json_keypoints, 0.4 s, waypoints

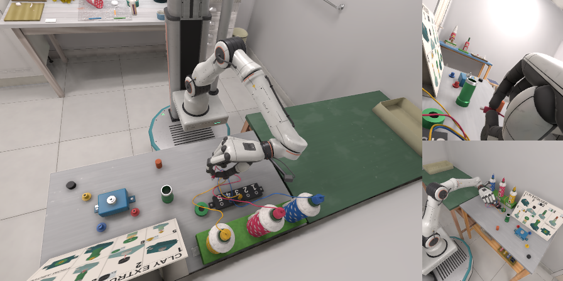R 621 -129 84, 1 -63 -77, -32 -74 60, 0, tips 24 53 154, 26 78 157, 9 64 89, -14 61 80, -31 60 72. Base. Camera 860 -307 698, -50 30 -81, 34 93 13
{"arm": {"points": [620.2, -53.5, 177.3, 624.6, -122.1, 78.5, 618.3, -136.9, 90.4], "thumb": [24.2, 52.5, 154.5], "index": [26.0, 78.1, 156.6], "middle": [9.4, 63.7, 89.0], "ring": [-14.2, 60.5, 79.9], "little": [-31.3, 59.5, 72.4]}, "base": [0.0, 0.0, 0.000]}

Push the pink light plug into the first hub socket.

{"arm": {"points": [636.1, -19.0, 183.1, 633.8, -95.7, 90.2, 636.0, -109.9, 104.1], "thumb": [25.2, 59.8, 151.2], "index": [27.0, 71.5, 152.7], "middle": [9.4, 63.9, 89.4], "ring": [-14.3, 60.8, 79.5], "little": [-30.3, 58.7, 72.6]}}
